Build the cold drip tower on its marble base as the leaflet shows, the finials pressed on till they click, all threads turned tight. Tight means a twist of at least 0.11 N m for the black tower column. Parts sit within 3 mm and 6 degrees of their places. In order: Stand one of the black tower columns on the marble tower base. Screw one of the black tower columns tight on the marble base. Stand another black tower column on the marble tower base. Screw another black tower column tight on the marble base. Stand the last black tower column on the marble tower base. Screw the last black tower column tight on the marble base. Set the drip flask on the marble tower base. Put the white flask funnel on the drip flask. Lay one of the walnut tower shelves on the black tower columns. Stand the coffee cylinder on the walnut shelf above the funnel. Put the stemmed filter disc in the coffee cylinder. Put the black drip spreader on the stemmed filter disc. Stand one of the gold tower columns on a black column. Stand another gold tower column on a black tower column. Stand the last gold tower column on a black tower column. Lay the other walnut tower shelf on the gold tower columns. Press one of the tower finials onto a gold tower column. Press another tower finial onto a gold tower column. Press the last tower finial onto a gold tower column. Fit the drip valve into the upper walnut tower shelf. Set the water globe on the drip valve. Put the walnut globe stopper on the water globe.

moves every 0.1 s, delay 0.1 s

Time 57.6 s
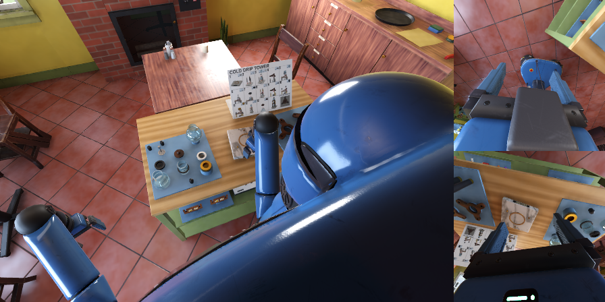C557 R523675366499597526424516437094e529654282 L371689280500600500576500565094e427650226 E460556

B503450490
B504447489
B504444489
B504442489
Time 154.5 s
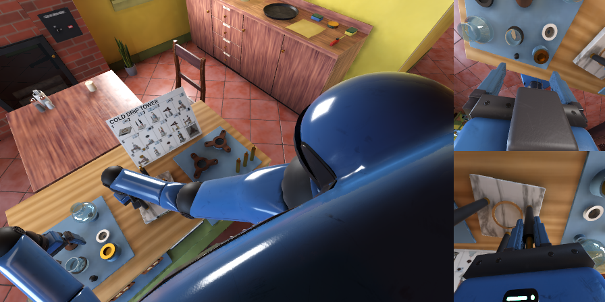C557 R399710320500600500424500435021e471632294 L359689266500600500564500577094e422650221 E460556

R499499501500554500500
R499499501500554500500
R500499501500554500500
R500499501500554500500
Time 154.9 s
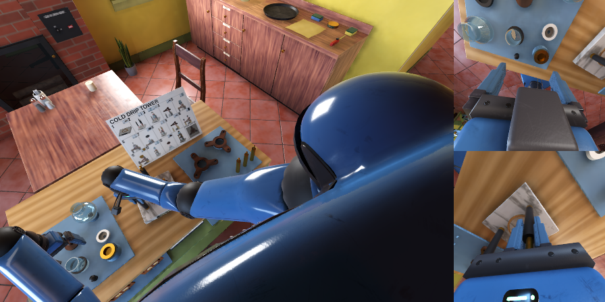C557 R398710320500600499401500513021e472633294 L359689266500600500564500577094e422650221 E460556

R500499501500554500500
R500499501500554500500
R500499501500554500500
R500499501500554500500
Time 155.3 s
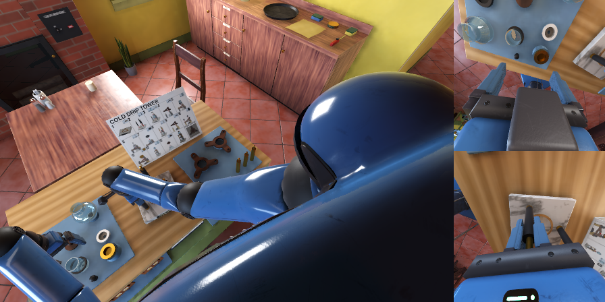C557 R398710320500600500443500582021e472633294 L359689266500600500564500577094e423650221 E460556

R500499501500554500500
R501499500500545500500
R501499500500524500500
hold
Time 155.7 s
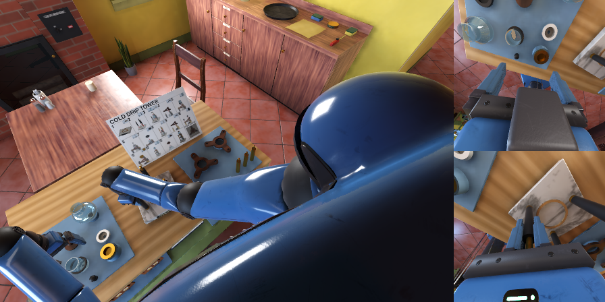C557 R398710320499600500510500599021e472633294 L359689266500600500564500577094e423650220 E460556

hold
R501499500500500500511
hold
hold
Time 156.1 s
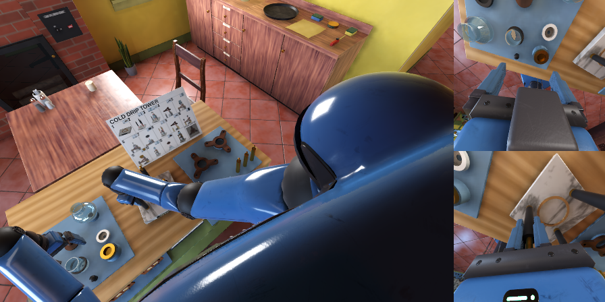C557 R398710320499600500513500599021e472633294 L359689266500600500564500577094e423650220 E460556

hold
R500499500500498500500
R500500500500481500500
R500500500500459500500
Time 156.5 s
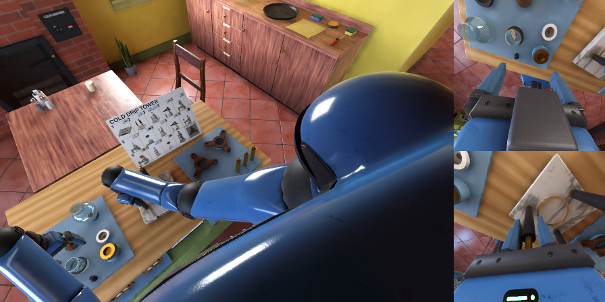C557 R398710320499600500500500600032e472633294 L359689266500600500564500577094e422650220 E460556

R500500500500449500500
R500499500500447500500
R500499500501446500500
R500500500501446500500
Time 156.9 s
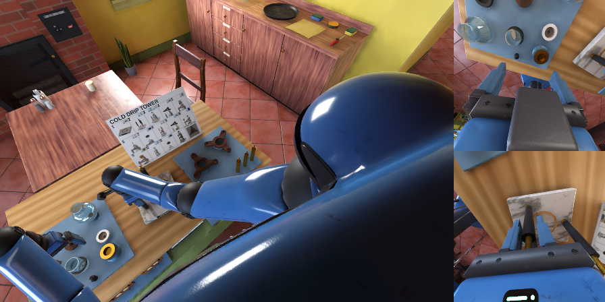C557 R398710320500600500435500576032e472633294 L359689266500600500564500577094e423650220 E460556

R501500499500446499500
R500499499500446500500
R500500500500446500500
R500500500501446500500
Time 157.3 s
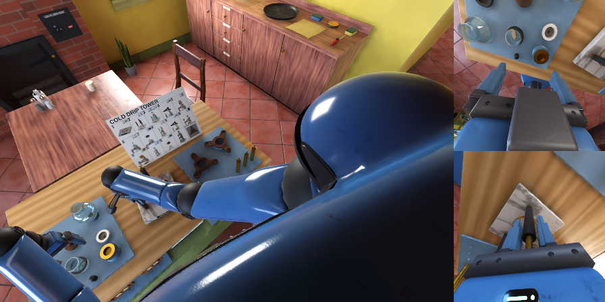C557 R398710320500600500400500503032e472633294 L359689266500600500564500577094e423650220 E460556

R500499500501447500500
R501500500500447500500
R501500500500446500500
R500500500500446500500
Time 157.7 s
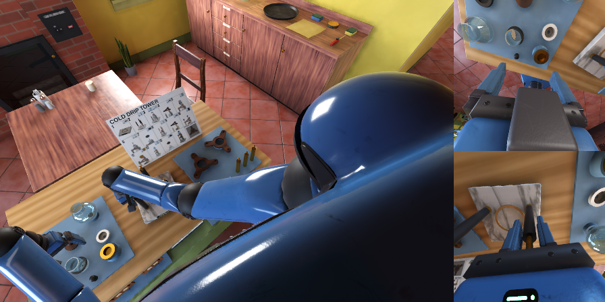C557 R398710320499600500438500421032e472633294 L359689266500600500564500577094e422650220 E460556

R500500500501446499500
R500500500501446500500
R500499499500446500500
R500499500500446500500
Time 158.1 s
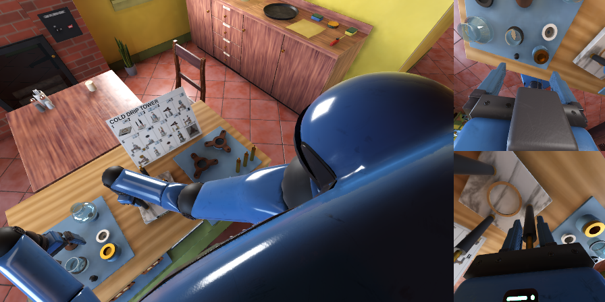C557 R398710320499600500507500400032e472633294 L359689266500600500564500577094e423650220 E460556

R500500500501446500500
R500500500501447500500
R500500500500447500500
R500499500500446500500
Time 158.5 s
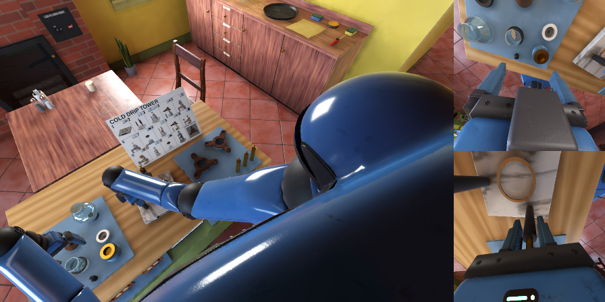C557 R398710320499600500578501438032e472633294 L359689266500600500564500577094e422650220 E460556

R501499500501446500500
R501500500501446500500
R500500499500446500500
R500499500500446500500
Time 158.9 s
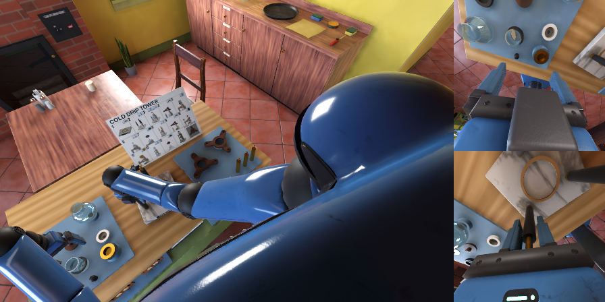C557 R398710320499600499596501526032e472633294 L359689266500600500564500577094e422650220 E460556

R500500500501446500500
R500500500501448500500
R500499500500465500500
R500499500500486500500
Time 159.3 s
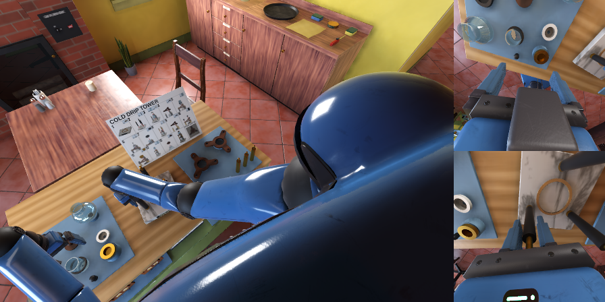C557 R398710320500600500558500581032e472633294 L359689266500600500564500577094e423650220 E460556

hold
hold
R500500500500501500468
hold
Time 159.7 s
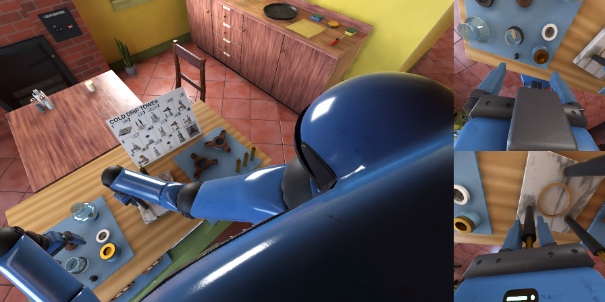C557 R398710320500600500553500585032e472633294 L359689266500600500564500577094e422650220 E460556

hold
hold
hold
hold
hold
